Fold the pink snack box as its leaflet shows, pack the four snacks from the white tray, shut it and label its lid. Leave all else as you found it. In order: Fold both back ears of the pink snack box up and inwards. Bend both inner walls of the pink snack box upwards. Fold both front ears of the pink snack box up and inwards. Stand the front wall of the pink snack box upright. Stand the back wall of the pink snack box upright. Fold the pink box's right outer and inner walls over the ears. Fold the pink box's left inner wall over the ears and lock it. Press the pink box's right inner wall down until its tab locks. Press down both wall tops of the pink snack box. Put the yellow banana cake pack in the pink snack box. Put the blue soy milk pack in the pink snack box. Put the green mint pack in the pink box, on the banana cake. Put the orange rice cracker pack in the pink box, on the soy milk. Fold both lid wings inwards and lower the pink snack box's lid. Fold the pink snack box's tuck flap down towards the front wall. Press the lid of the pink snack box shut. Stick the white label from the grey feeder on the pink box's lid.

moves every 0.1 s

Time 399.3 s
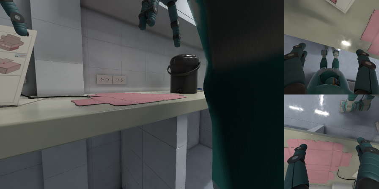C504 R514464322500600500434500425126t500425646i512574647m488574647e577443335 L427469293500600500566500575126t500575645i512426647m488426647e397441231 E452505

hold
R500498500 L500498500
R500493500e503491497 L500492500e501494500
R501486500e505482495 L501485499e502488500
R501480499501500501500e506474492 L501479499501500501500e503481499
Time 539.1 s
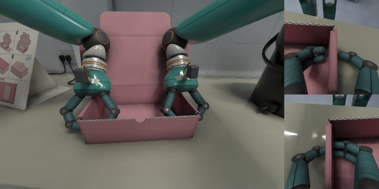C527 R526546303509580441401503489004t500488628i512510627m488510627e568470287 L468547300500581441400496495032t500525630i512477630m488476630e421467286 E500527

R502505498499500500500 L501484501505498498500
L502468502512497497500
L503457503521498499500e474449486
L507457501527499500500t500497500i500502501m500503501e479443482
L520465492527500498500t500496499i500501500m500501500
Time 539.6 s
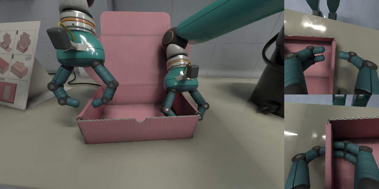C527 R526546303509580441401503489004t500488628i512510627m488510627e568470287 L470529301503596473400501492030t500524630i512477631m488477631e411447280 E500527

L533476483523501495500t500495500i500503500m500503500
L540484481520502494500t500498499i500502499m500502499
Rt500510498i500486489m500488491 L542488484520502494500t500494497i500506498m500506498
L544492489521501494500t500498500i500505500m500505500e528476499
L546495493521501494500t500498501
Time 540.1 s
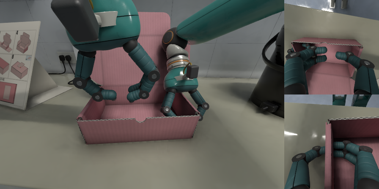C527 R526546303509580441401503489004t500488629i512510627m488510627e568471287 L493522293514598514401514499019t500518628i512483630m488482630e417431276 E500527

L546500497520501494500t500499502i500504501m500504501
L546504501520501493500t500498501i500504501m500504501
L545507504521502493500t500497500i500505500m500505500
L545510507521502493500t500496500i500505500m500505500
L544513511521501493500t500496500i500505500m500505500
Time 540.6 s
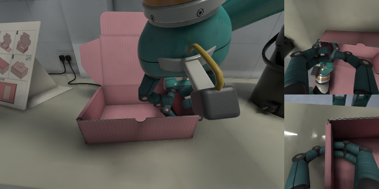C527 R526546303509580441401503489004t500488629i512510627m488510626e568471287 L518525295526584548403524510009t500515630i512488631m488488630e442431280 E500527

L540514515520501494500t500496500i500505500m500505500
L523512526513501496500t500496500i500505500m500505500e521521505
Rt500509498i500486488 L505509534505500498500t500496500i500505500m500505500e500511504
R502505498 L497505525t500496500i500504500m500505500
Rt500511498i500484488m500486491 L498503510t500496500
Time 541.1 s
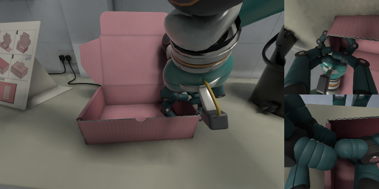C527 R526546303510580441401503489004t500488629i512510626m488509626e568471287 L527529307530574560405527514000t500509630i512495631m488495631e451440283 E500527

Lt500499499i500501499m500501499
Lt500495496i500505497m500505497
L499501500t500489492i500510494m500509494
L499505500t500484488i500514491m500514491
Rt500509497i500488491m500490493 L499510500
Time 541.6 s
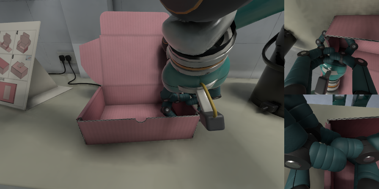C527 R526546303509580441401503489004t500488630i512509627m488509626e568470287 L526530307530574560405527514000t500503626i512500628m488500628e451441283 E500527

Rt500503499i500496497m500496498 L500511500t500488492i500509494m500510494
Rt500499500i500500501m500500501 L500512500t500490494i500508496m500508495
Rt500500501i500499500m500499500 Lt500489493i500508496m500509494
Rt500501500i500499500m500499500 Lt500488492i500509496m500510494
hold
Lt500489493i500508497m500509494
